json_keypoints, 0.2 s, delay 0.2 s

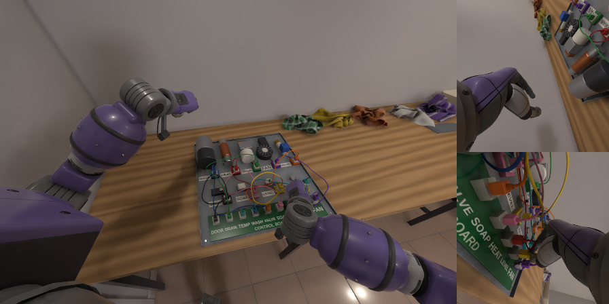R 446 -159 904, 40 -65 -64, 86 50 3, 0, tips 9 41 123, 16 54 125, 6 44 66, -10 41 58. L 517 325 1121, 49 54 -68, -78 63 -7, 13, tips 15 -27 125, 15 -67 125, 7 -43 74, -10 -40 66. Base. Head 18 46. Camera 104 25 1415, 66 21 -72, 31 -95 0
{"right": {"points": [397.6, -80.6, 981.4, 437.4, -163.9, 904.1, 454.7, -153.9, 904.7], "thumb": [9.1, 40.7, 122.6], "index": [16.4, 53.7, 125.1], "middle": [6.3, 43.8, 65.9], "ring": [-10.2, 41.1, 57.9]}, "left": {"points": [457.8, 260.6, 1202.3, 504.3, 335.7, 1119.5, 529.8, 315.2, 1121.7], "thumb": [15.0, -27.0, 124.7], "index": [15.2, -66.5, 125.3], "middle": [6.5, -43.0, 73.8], "ring": [-9.7, -40.5, 66.2]}, "base": [0.0, 0.0, 0.000], "head": [0.310, 0.799]}

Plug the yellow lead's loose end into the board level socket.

{"right": {"points": [394.5, -83.0, 967.9, 432.9, -166.4, 890.0, 450.2, -156.3, 890.3], "thumb": [15.0, 40.9, 122.8], "index": [16.3, 50.5, 124.1], "middle": [6.4, 43.8, 67.2], "ring": [-10.2, 41.8, 59.0]}, "left": {"points": [458.7, 260.0, 1202.6, 505.1, 335.2, 1119.7, 530.8, 314.6, 1122.0], "thumb": [14.9, -26.7, 124.7], "index": [15.1, -66.7, 125.5], "ring": [-9.7, -40.1, 65.7]}, "base": [-0.1, -0.1, 0.000], "head": [0.307, 0.799]}
